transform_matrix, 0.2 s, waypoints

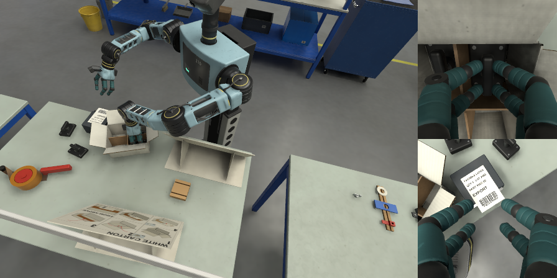R 466 -353 1015, 50 6 -87, 10 -99 -1, 34, tips 19 -25 131, 19 25 131, -19 25 131, -19 -25 131. L 440 -66 876, 2 5 -100, 42 91 5, 11, tips 19 14 130, 19 -13 130, -19 -13 130, -19 13 131. Base. Camera 588 641 1835, -40 -42 -81, -79 60 8
right matrix: 0.863 0.102 0.495 0.466 0.085 -0.995 0.056 -0.353 0.498 -0.006 -0.867 1.015; gripper: 0.034; thumb: 0.019 -0.025 0.131; index: 0.019 0.025 0.131; middle: -0.019 0.025 0.131; ring: -0.019 -0.025 0.131
left matrix: -0.909 0.417 0.024 0.440 0.418 0.907 0.049 -0.066 -0.001 0.054 -0.999 0.876; gripper: 0.011; thumb: 0.019 0.014 0.130; index: 0.019 -0.013 0.130; middle: -0.019 -0.013 0.130; ring: -0.019 0.013 0.131
base: 0.000 0.000 0.000

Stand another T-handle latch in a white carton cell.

right matrix: 0.863 0.102 0.496 0.466 0.086 -0.995 0.056 -0.353 0.499 -0.006 -0.867 1.015; index: 0.019 0.026 0.131
left matrix: -0.908 0.417 0.025 0.440 0.418 0.907 0.049 -0.065 -0.002 0.055 -0.999 0.877; gripper: 0.000; thumb: 0.019 0.010 0.129; index: 0.019 -0.009 0.128; middle: -0.019 -0.008 0.128; ring: -0.019 0.009 0.128
